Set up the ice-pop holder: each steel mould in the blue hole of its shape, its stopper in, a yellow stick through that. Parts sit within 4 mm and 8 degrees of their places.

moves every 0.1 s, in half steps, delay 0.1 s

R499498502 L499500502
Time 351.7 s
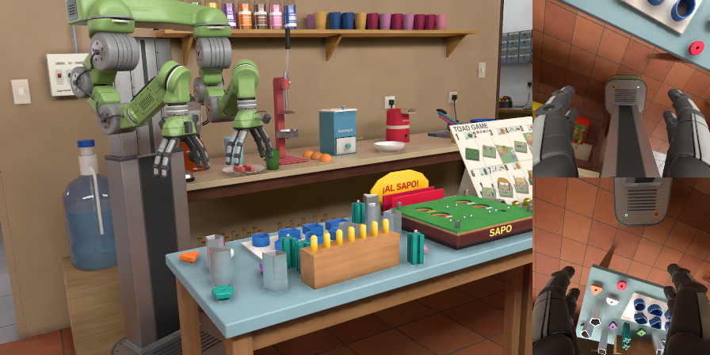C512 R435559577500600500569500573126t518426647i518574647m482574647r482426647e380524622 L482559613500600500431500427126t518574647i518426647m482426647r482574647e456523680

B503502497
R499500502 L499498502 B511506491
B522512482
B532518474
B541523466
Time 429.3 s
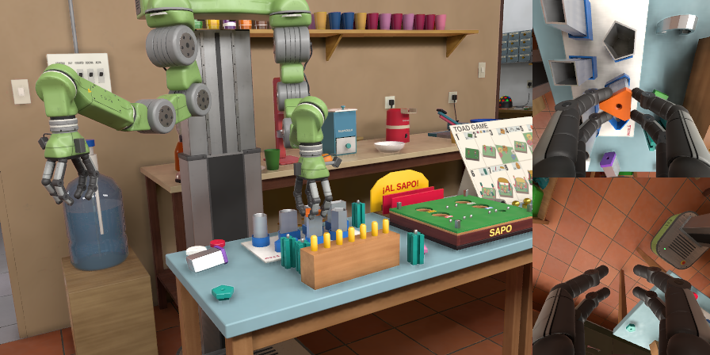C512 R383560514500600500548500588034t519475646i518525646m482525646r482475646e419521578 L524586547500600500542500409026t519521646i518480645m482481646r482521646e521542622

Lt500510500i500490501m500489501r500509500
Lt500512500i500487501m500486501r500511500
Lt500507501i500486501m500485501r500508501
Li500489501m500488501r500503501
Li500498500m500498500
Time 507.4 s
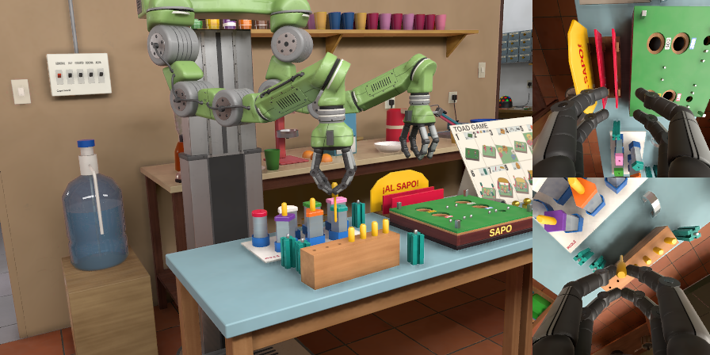C512 R532560518501600499597499476009t518488646i518513646m482506644r482493644e474518566 L612561606500600500540500408037t518527647i518474647m482474646r482527647e544521635

R485480608
R483480608
R480480608
R478484607
R475494607
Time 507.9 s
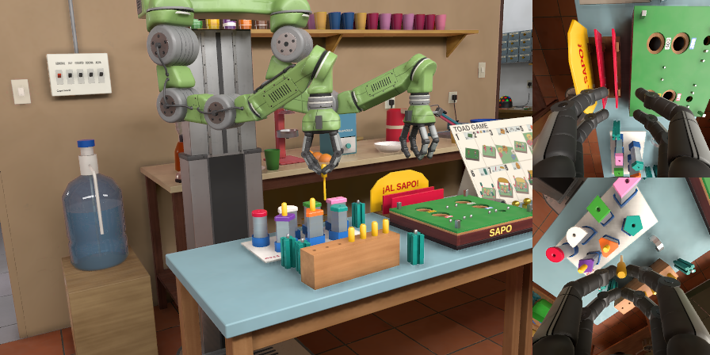C512 R529555546501600499597499476009t518488646i518513646m482506644r482493644e466520583 L612561606500600500540500408037t518527647i518474647m482474646r482527647e544521635

R474506603
R477524580
R484540550
R491534524
R495518506
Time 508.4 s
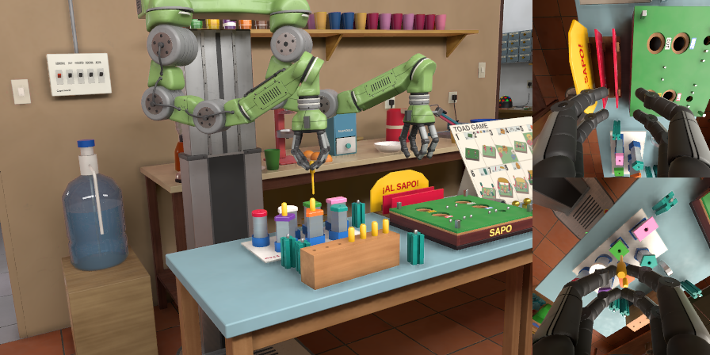C512 R525560564500600499597500476009t518488646i518513646m482506644r482493644e458526591 L612561606500600500540500408037t518527647i518474647m482474646r482527647e544521635

hold
hold
hold
R495508503t500508497i500488496m500496498r500504498
R493520505t500509496i500487495m500495497r500506497
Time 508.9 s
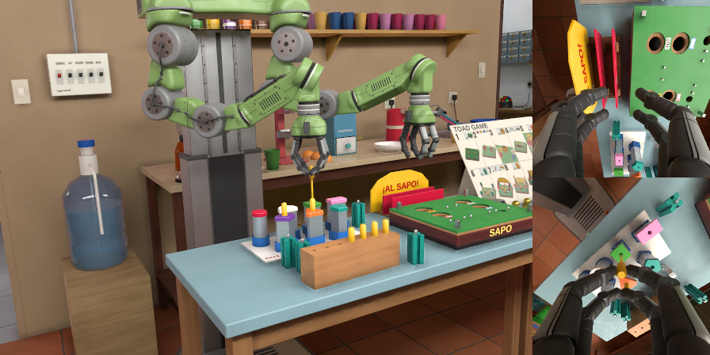C512 R525562564500600500597500476009t518488646i518513646m482506644r482493644e458527591 L612561606500600500540500408037t518527647i518474647m482474646r482527647e544521635

R495528503e494516500
R497532500e493512502
R497546500t500509496e491518505
R497560500
R497560500
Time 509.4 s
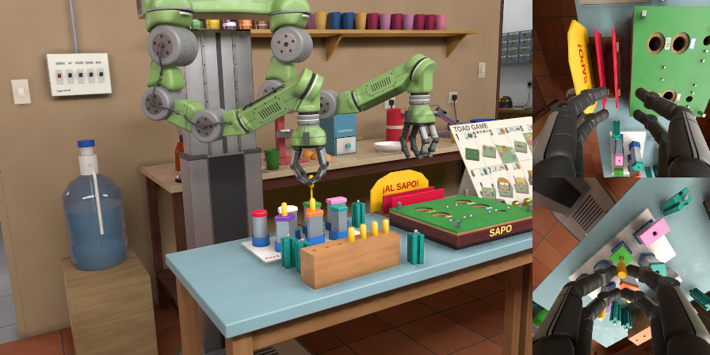C512 R524572565500600500597500477009t518488646i518513646m482506643r482494643e456533592 L612561606500600500540500408037t518527647i518474647m482474646r482527647e544521635

R497548500
R497532500
R497516500t500507497i500490496m500496498r500504498
Rt500502499i500497499m500499499r500501499
Rt500499500i500501500m500501500r500499500
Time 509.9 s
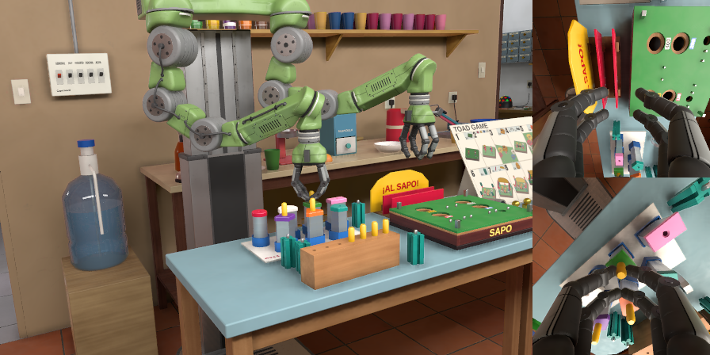C512 R524580565500600500597500476009t518488646i518513646m482506643r482494643e455537592 L612561606500600500540500408037t518527647i518474647m482474646r482527647e544521635

R497504500i500502500m500501500r500499500
R497504500t500498500m500502500r500498500
Ri500502500
Ri500501501
R496494502t500497500i500503500m500503500r500497500
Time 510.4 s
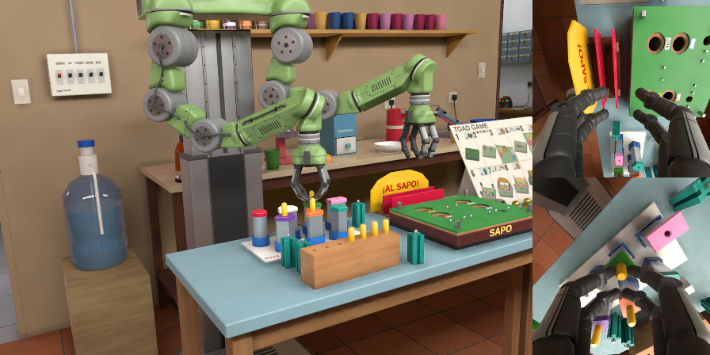C512 R524581564500600500597500476014t518486646i518516646m482508643r482491643e455537592 L612561606500600500540500408037t518527647i518474647m482474646r482527647e544521635

R496480502t500495501i500504501m500508502r500493502
R498464496m500509502r500491502
R505452473500508500500m500508502r500492502
R511450447500516500500i500501500m500505502r500495502
R517464423500520500500t500499500m500503501r500497501
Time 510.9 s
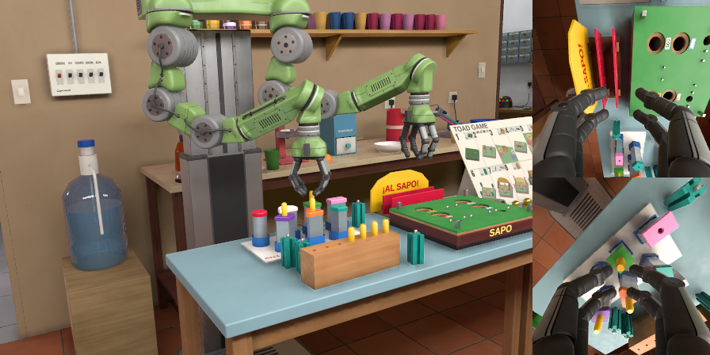C512 R525571559500600500596500471023t518481647i518520647m482518646r482482646e458532589 L612561606500600500540500408037t518527647i518474647m482474646r482527647e544521635

R520484407500520500500m500502501r500498501
R519496399500520500500
R519500399498522499500
R521502400498522499500
R521502400498520499500
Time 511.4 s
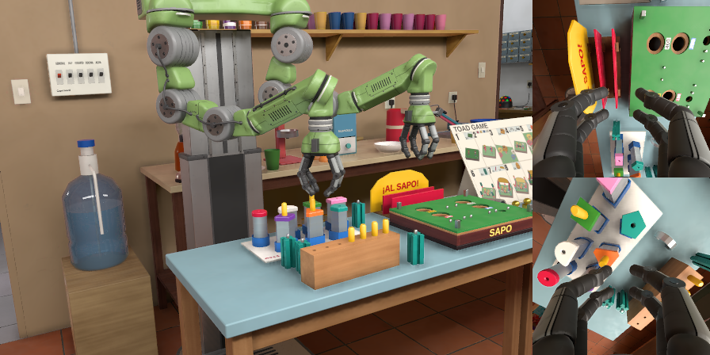C512 R531570532499600501588501453024t518480647i518520647m482519647r482480646e470527574 L612561606500600500540500408037t518527647i518474647m482474646r482527647e544521635

R521500400498520499500e537466440
R520502402497522497500
R521506400497522497500
R520514405498520499500
R516524428498516499500
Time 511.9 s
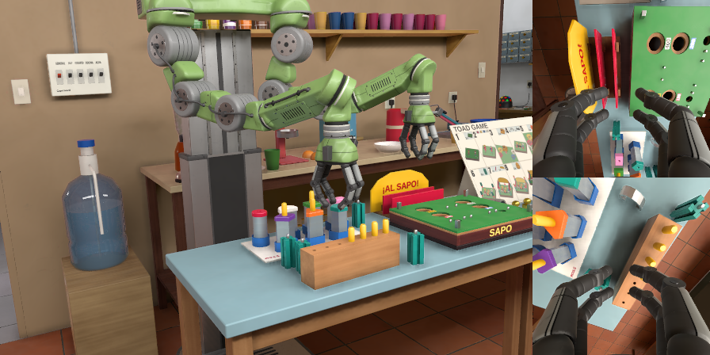C512 R537572504498600501577502436024t518480647i518520647m482519647r482480647e481516556 L612561606500600500540500408037t518527647i518474647m482474646r482527647e544521635

R509532455497514497500
R503526481
R498516496
hold
hold
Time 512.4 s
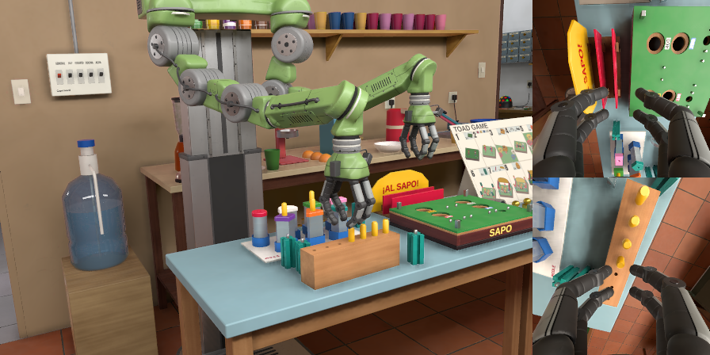C512 R538578498499600500573501432024t518480647i518520647m482519647r482480647e483514552 L612561606500600500540500408037t518527647i518474647m482474646r482527647e544521635

hold
R499500502
R499502502
R497512503
R497524503t500503500i500497500m500497500r500503500
